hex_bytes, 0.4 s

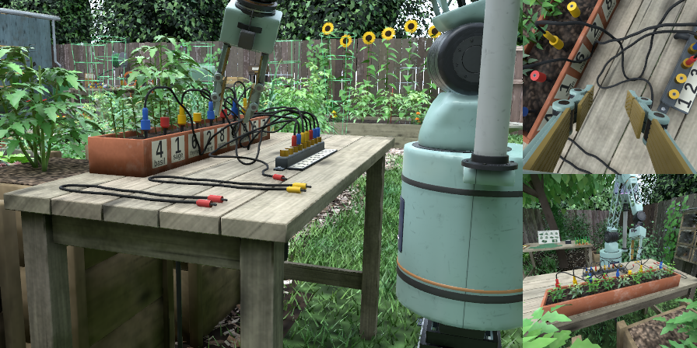R -66 77 1300, -21 91 37, 97 24 -3, 58. Camera 228, 0 18 98, 100 -1 0

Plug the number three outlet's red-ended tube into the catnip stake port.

6E26DF80A987500670ABC
